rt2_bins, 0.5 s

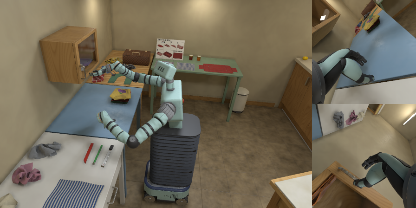R 685 -58 463, 96 -19 -19, 19 98 -1, 45, tips 12 11 105, 17 69 105, 3 68 105. L 547 182 141, 5 -13 -99, -39 91 -14, 42, tips 12 -12 104, 18 -67 105, 4 -67 105. Base. Camera 82 1529 1227, 4 -84 -54, -100 -8 5

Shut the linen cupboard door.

0 82 98 117 128 135 139 112 128 128 128 128 128 128 128 128 128 128 128 128 128 128 128 120 128 128 128 128 128 128 128 128 128 128 128 128
